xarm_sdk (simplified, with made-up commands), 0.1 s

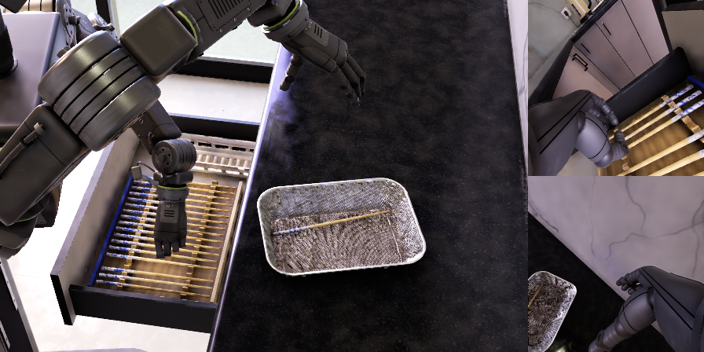R 508 -34 659, -1 0 -100, 98 -17 -1, 81, tips 13 -10 103, 18 89 104, 3 90 105, -11 90 102, -24 88 86. L 242 139 101, -4 0 -100, 10 99 0, 4, tips 15 -28 90, 16 -52 92, 5 -37 60, -8 -34 51, -18 -33 48. Base. Camera 371 -892 1362, 5 70 -71, 100 -6 1
right.set_servo_cartesian([508.3, -33.7, 659.4, -179.6, 0.0, 79.9])
right.set_gripper_position(850)
right.move_thumb(12.5, -10.4, 103.3)
right.move_index(17.7, 89.0, 104.3)
right.move_middle(3.3, 89.6, 105.3)
right.move_ring(-10.5, 89.9, 102.2)
right.move_little(-23.7, 87.8, 85.8)
left.set_servo_cartesian([242.1, 138.9, 101.2, -180.0, -2.1, 174.0])
left.set_gripper_position(42)
left.move_thumb(15.0, -27.5, 90.5)
left.move_index(15.6, -51.6, 91.7)
left.move_middle(5.4, -36.6, 60.1)
left.move_ring(-8.0, -34.2, 51.4)
left.move_little(-18.2, -33.3, 47.7)
base.move(0.0, 0.0, 0.0)

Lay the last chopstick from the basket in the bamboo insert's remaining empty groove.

right.set_servo_cartesian([508.6, -33.7, 659.2, -179.6, 0.1, 79.9])
left.set_servo_cartesian([283.5, 133.9, 162.6, -181.1, 0.1, 177.5])
left.set_gripper_position(39)
left.move_thumb(15.1, -27.8, 90.2)
left.move_index(14.6, -51.6, 91.7)
left.move_middle(5.4, -36.9, 61.8)
left.move_ring(-8.0, -34.0, 54.7)
left.move_little(-17.3, -32.6, 48.8)
